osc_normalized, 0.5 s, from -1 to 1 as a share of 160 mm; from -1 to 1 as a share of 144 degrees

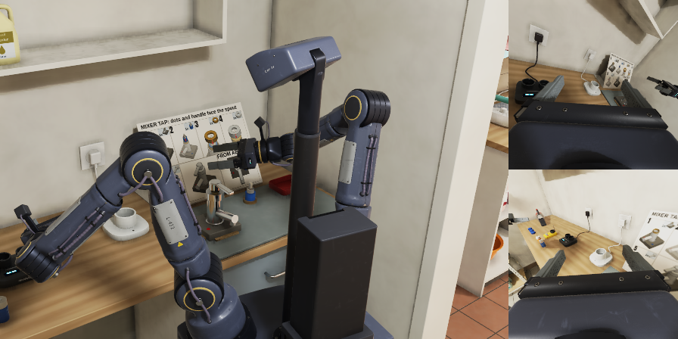R 482 -25 1098, 50 84 -19, 86 -51 0, 110. L 335 448 1091, 93 -36 -7, -31 -86 40, 110. Base. Camera -1034 662 1843, 80 -43 -42, -46 -89 4

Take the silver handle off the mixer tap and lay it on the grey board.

[0.390, 0.064, -0.181, -0.064, 0.038, -0.100, -1.00, 0.000, 0.000, 0.000, 0.000, 0.000, 0.000, -1.00, 0.000, 0.000, 0.000]
